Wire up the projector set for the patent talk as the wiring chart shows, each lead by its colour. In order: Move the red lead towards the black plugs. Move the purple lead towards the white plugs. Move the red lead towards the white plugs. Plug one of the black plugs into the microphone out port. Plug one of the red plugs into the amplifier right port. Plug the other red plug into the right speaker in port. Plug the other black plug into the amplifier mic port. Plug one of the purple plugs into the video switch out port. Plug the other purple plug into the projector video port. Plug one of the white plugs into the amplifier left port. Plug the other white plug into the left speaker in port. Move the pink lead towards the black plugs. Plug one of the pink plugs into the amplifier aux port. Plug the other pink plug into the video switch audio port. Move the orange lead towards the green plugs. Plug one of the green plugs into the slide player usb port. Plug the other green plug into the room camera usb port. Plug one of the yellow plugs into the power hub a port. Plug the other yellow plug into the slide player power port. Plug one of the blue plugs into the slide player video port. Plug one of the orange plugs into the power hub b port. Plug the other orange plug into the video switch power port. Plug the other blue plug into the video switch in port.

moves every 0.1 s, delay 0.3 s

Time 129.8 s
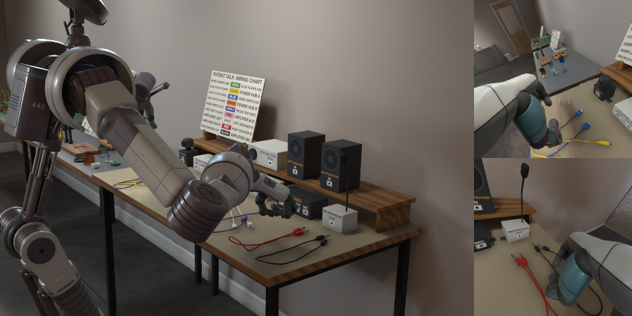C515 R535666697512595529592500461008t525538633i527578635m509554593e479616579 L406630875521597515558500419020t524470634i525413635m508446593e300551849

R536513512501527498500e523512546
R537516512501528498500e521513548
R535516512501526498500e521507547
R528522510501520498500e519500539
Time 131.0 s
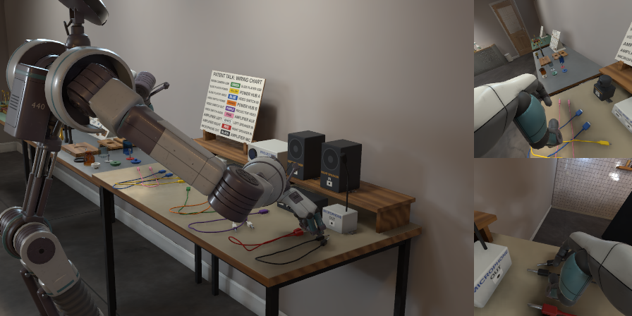C515 R563682705533593518549500413008t525538633i527579635m509554593e499618612 L406630875521597515558500419020t524470634i525413635m508446593e300551849

R500488500t500495500i499505500e506488498
R501478497500497500500e511474491
R502475492500493500500e512464482
R505490480500486500500i500501500e504464466
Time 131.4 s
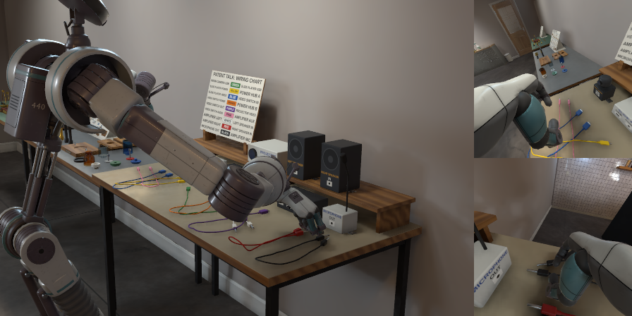C515 R563680705533593518549500413010t524537633i526580635m509554593e500616612 L406630875521597515558500419020t524470634i525413635m508446593e300551849

R507509473500479501500
R507520470500477501500
R506518474501480500500
R504512482501485500500
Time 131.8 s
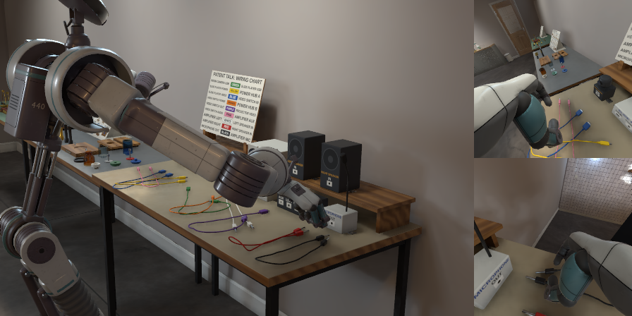C515 R565676699529593523563499422015t524533633i526583635m509554593e502603601 L406630875521597515558500419020t524470634i525413635m508446593e300551849

R502508490501491500500
R501504496501495500500
hold
R500500499500500500500
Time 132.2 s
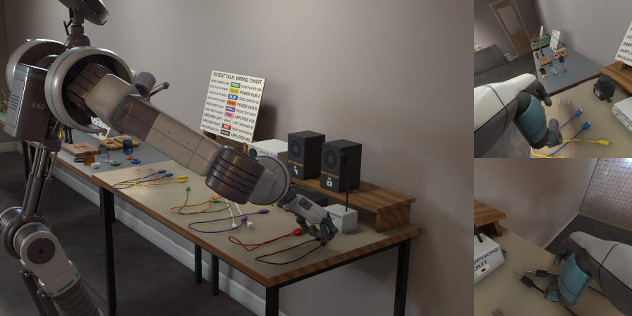C515 R566681692524593529578500438015t524533633i526583635m509554593e498598589 L406630875521597515558500419020t524470634i525413635m508446593e300551849

hold
hold
R503501502
R506503504500499500500
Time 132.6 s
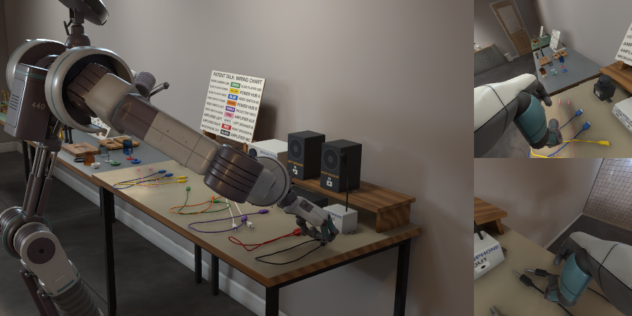C515 R566682692523593529579500439015t524533633i526583635m509554593e497597589 L406630875521597515558500419020t524470634i525413635m508446593e300551849

R510507507
R513510509500499500500
R512515509500499500500
R508517506
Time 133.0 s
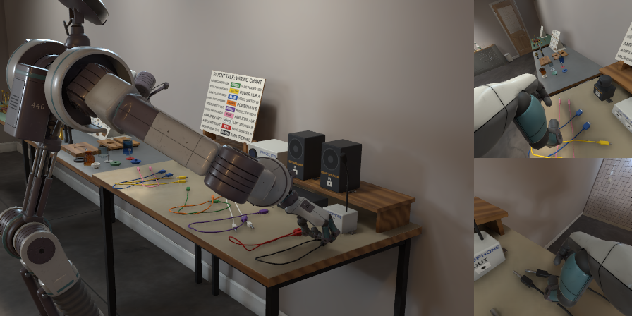C515 R568683693523593530580500439015t524533633i526583635m509554593e498598590 L406630875521597515558500419020t524470634i525413635m508446593e300551849

R503516503
R501510501
R500504500
R500504500
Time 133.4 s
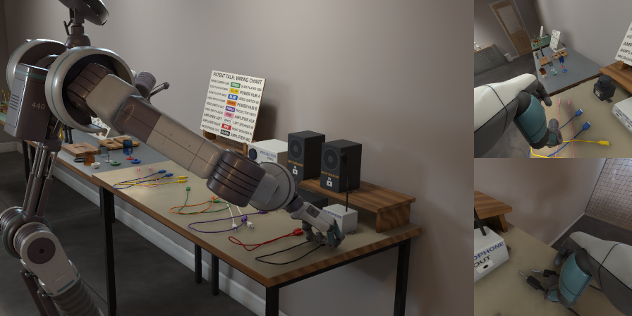C515 R572690696522593530580500440015t524533633i526583635m509554593e499602594 L406630875521597515558500419020t524470634i525413635m508446593e300551849

R500504500
Rt499499501
hold
R500503500t499503501i500497501
R500500500t499504501i500496501
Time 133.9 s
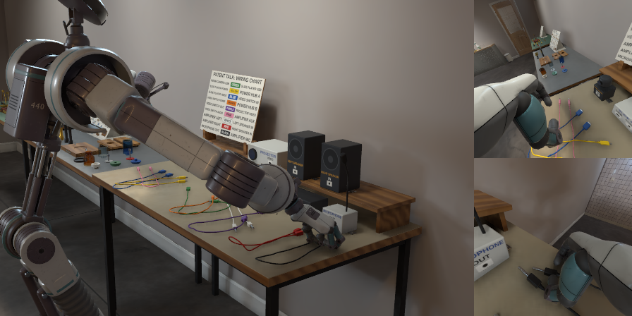C515 R572690696523593530580500440015t525533632i526583635m509554593e499602594 L406630875521597515558500419020t524470634i525413635m508446593e300551849

R500499500i500495501
Rt500503500i501495500
Rt500502500i501494500
Rt500502500i501494500
Rt500502500i500495500
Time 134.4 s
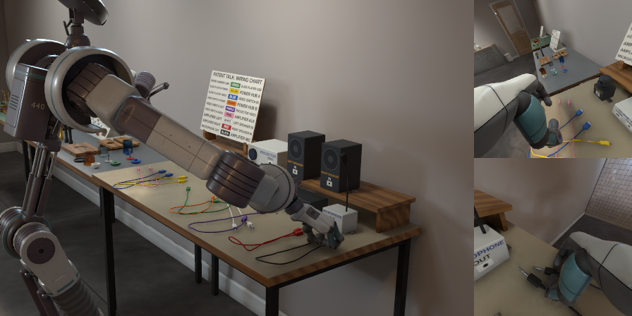C515 R572689696522593530580500440009t524537633i526579636m509554593e499602594 L406630875521597515558500419020t524470634i525413635m508446593e300551849

Rt500503500i500494500
Rt500504500i501494500
R500501500t500504498i501495497m500500499
R500498500t502516493i503485491m500500497
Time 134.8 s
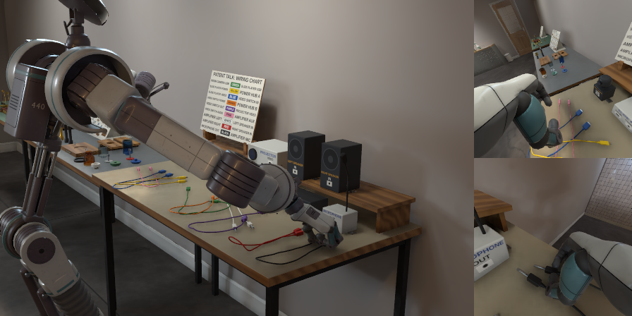C515 R572689696523593530580500440004t524539633i527572636m509554593e499602594 L406630875521597515558500419020t524470634i525413635m508446593e300551849

R499494499t503526486i505476483m500499496
R498485500500501500500t504528484i506474481m500500496
R495476502500503500500m500500496
R491474511500508500500t505528484i506473481m500500496
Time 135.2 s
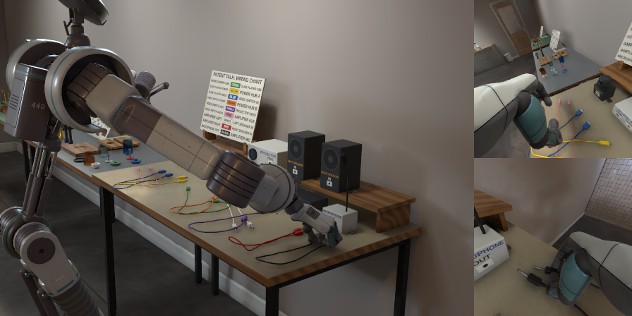C515 R572689696522593530580500440001t524541633i527570636m509554591e499602594 L406630875521597515558500419020t524470634i525413635m508446593e300551849

R484481522500514500500m500500496
R480493532500518500500m500500496
R480501537499520500500e512526551
R485507536499519500500i506473480m500500496e514518554
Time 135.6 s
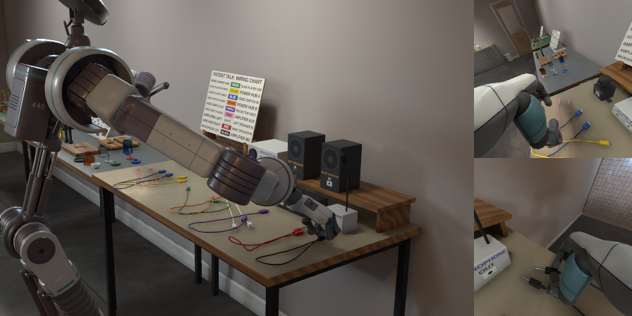C515 R569680698525593529576500435000t523542633i527570636m509554586e500602597 L406630875521597515558500419020t524470634i525413635m508446593e300551849

R492512532499516500500e514510550
R499513523500510500500e511503538
R502513513m500501498e507499523
R504508505e505495511
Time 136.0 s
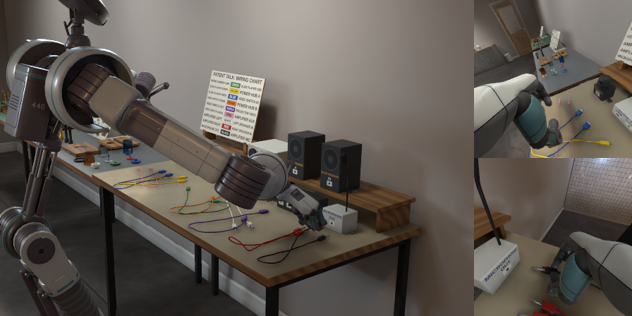C515 R563681711531593521556500417000t523542633i527570637m509554581e505609616 L406630875521597515558500419020t524470634i525413635m508446593e300551849

R503504501e505494506
Re504495503
hold
hold
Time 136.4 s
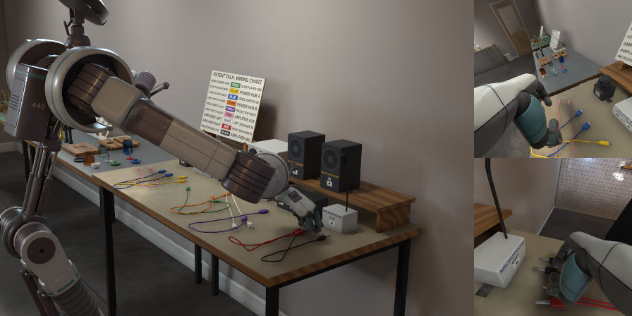C515 R564685716533593519551500414000t523542633i527570637m509555579e508608622 L406630875521597515558500419020t524470634i525413635m508446593e300551849

R499501500
hold
hold
hold
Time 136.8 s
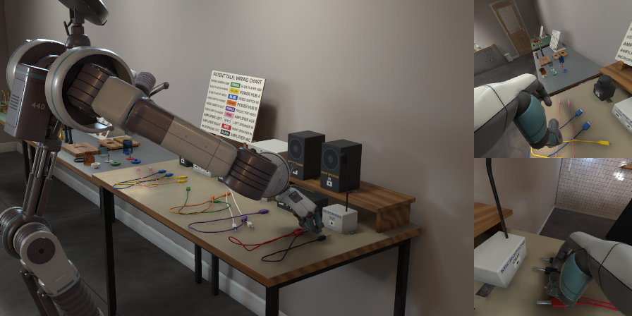C515 R564685716532593519551500414000t523542633i527570637m509555579e508607622 L406630875521597515558500419020t524470634i525413635m508446593e300551849

R502500501500501500500e502497504
R503499503500502501500e504494506
R506498505501503501500e506492509
R508499507501503501500e506493510
R512499509501503501500
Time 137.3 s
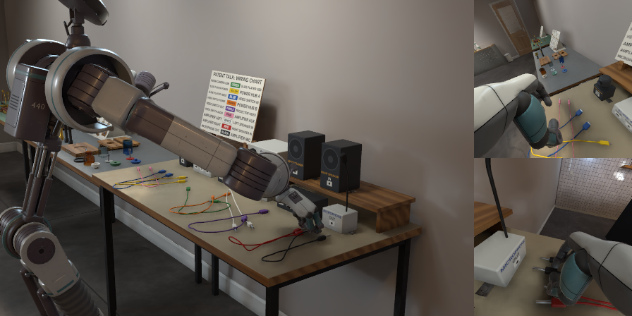C515 R564685716533593519551500414000t523542633i527570637m509555579e509606623 L406630875521597515558500419020t524470634i525413635m508446593e300551849

R515498511501503501500
R514499510
R511500508
R508499506
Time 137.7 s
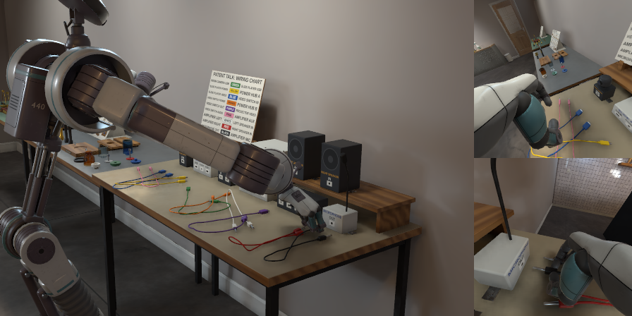C515 R568685719532593519547502412000t523542633i527570637m509555579e511605628 L406630875521597515558500419020t524470634i525413635m508446593e300551849

R505499504
hold
hold
hold
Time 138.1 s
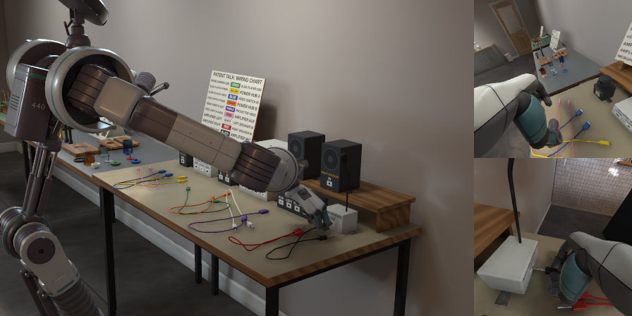C515 R572684722532593519546503411000t523542633i527570637m509555579e511605631 L406630875521597515558500419020t524470634i525413635m508446593e300551849

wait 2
R502500502
R503500504500501500500
R505500504
R505501503
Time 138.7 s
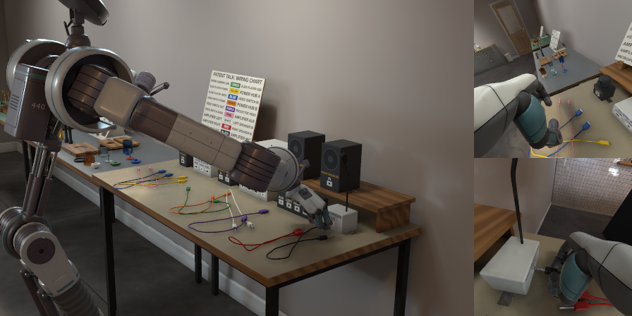C515 R573684722532593519546503411000t523542633i527570637m509555579e511605632 L406630875521597515558500419020t524470634i525413635m508446593e300551849

R505500503
R505500504
R506499505
R507501504
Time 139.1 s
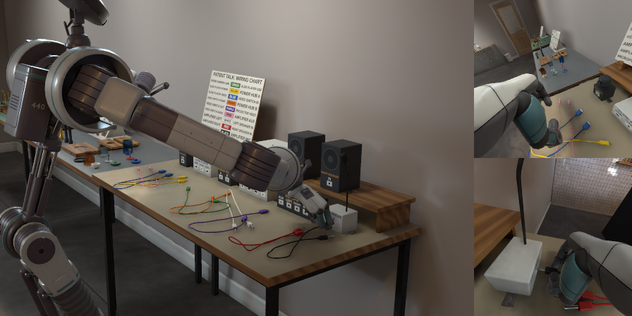C515 R574685723532593519545503411000t523542633i527570637m509555579e512605634 L406630875521597515558500419020t524470634i525413635m508446593e300551849

R506500504
R506499505
R506500506
R506501505
